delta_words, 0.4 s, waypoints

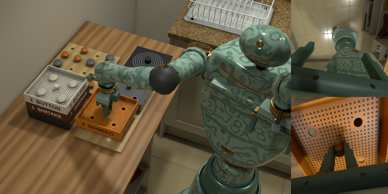R -95 1237 1151, 0 100 0, 36 0 93, 21. L 411 950 789, 0 100 0, -79 0 62, 110. Base. Camera 1327, 3 71 71, 100 -5 0

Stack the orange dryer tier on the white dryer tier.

R left 32 up 110 away 14 tipaway 0 close 8 L right 0 B500500500
